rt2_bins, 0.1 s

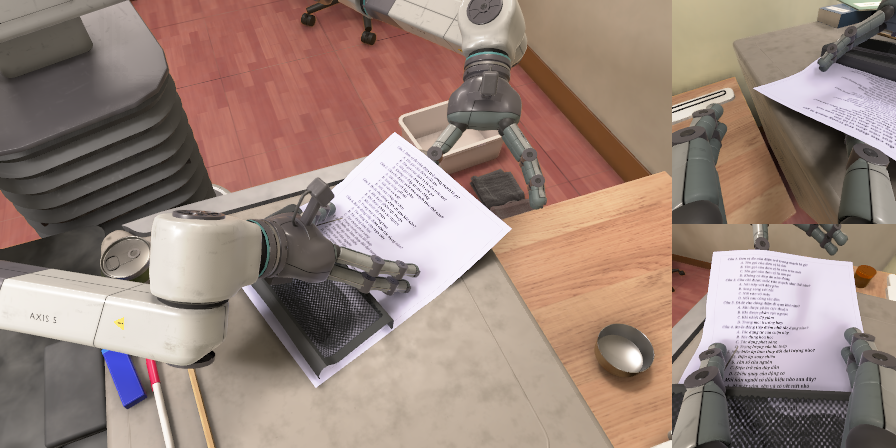R 550 243 47, -7 79 -61, 99 13 6, 126, tips 0 -75 146, 12 74 147, -12 74 147. L 571 404 57, 66 -57 -49, -69 -72 -8, 126, tips 0 75 146, 12 -74 147, -12 -74 147. Camera 875 51 571, -55 27 -79, 51 86 -7

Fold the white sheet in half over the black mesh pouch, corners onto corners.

0 128 128 128 128 128 128 0 128 128 128 128 128 128 128 128 128 128 128 128 128 128 128 0 128 128 128 128 128 128 128 128 128
